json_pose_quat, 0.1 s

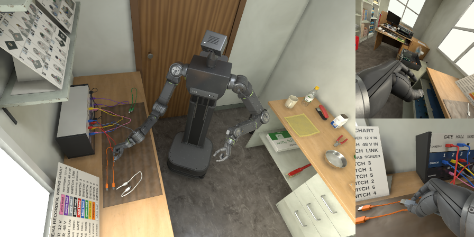R 631 -434 81, 66 -6 -75, -6 -100 3, 2, tips 13 29 104, 13 50 106, 6 38 52, -8 35 48, -18 35 42. L 501 181 202, 56 -74 -37, -76 -64 11, 13, tips 13 -21 104, 13 -57 105, 5 -36 63, -8 -34 55, -18 -33 50. Base. Camera 1190 46 1282, -64 -12 -76, -28 96 8
{"right": {"position": [0.631, -0.434, 0.081], "rotation": [0.023, 0.934, -0.023, 0.356], "gripper": 0.002, "thumb": [0.013, 0.029, 0.104], "index": [0.013, 0.050, 0.106], "middle": [0.006, 0.038, 0.052], "ring": [-0.008, 0.035, 0.048], "little": [-0.018, 0.035, 0.042]}, "left": {"position": [0.501, 0.181, 0.202], "rotation": [0.278, 0.764, -0.321, 0.485], "gripper": 0.013, "thumb": [0.013, -0.021, 0.104], "index": [0.013, -0.057, 0.105], "middle": [0.005, -0.036, 0.063], "ring": [-0.008, -0.034, 0.055], "little": [-0.018, -0.033, 0.050]}, "base": [0.000, 0.000, 0.000]}

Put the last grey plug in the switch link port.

{"right": {"position": [0.602, -0.445, 0.140], "rotation": [0.057, 0.926, -0.122, 0.353], "gripper": 0.000, "thumb": [0.015, 0.045, 0.098], "index": [0.016, 0.033, 0.099], "middle": [0.005, 0.038, 0.052], "ring": [-0.008, 0.035, 0.047], "little": [-0.018, 0.034, 0.043]}, "left": {"position": [0.502, 0.181, 0.202], "rotation": [0.279, 0.764, -0.321, 0.486], "middle": [0.005, -0.037, 0.062], "little": [-0.018, -0.033, 0.049]}}
